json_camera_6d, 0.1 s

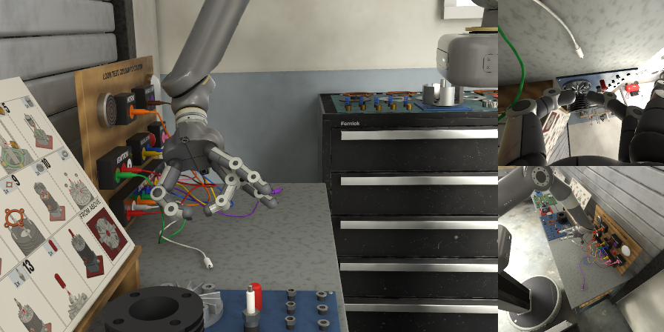R -86 84 965, 11 88 -46, 97 -20 -13, 18, tips 0 -21 158, 30 125 157, 0 20 160, -30 124 157. Base. Camera 411, -3 -97 -24
{"arm": {"position": [-0.086, 0.084, 0.965], "rotation": [0.207, 0.435, 0.876, 0.972, -0.196, -0.132], "gripper": 0.018, "thumb": [0.000, -0.021, 0.158], "index": [0.030, 0.125, 0.157], "middle": [0.000, 0.020, 0.160], "ring": [-0.030, 0.124, 0.157]}, "base": [0.000, 0.000, 0.000]}

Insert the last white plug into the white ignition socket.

{"arm": {"position": [-0.079, 0.099, 0.960], "rotation": [0.097, 0.445, 0.890, 0.988, -0.151, -0.032], "gripper": 0.018, "thumb": [0.000, -0.022, 0.158], "index": [0.030, 0.124, 0.157], "middle": [0.000, 0.020, 0.160], "ring": [-0.030, 0.124, 0.157]}, "base": [0.000, 0.000, 0.000]}
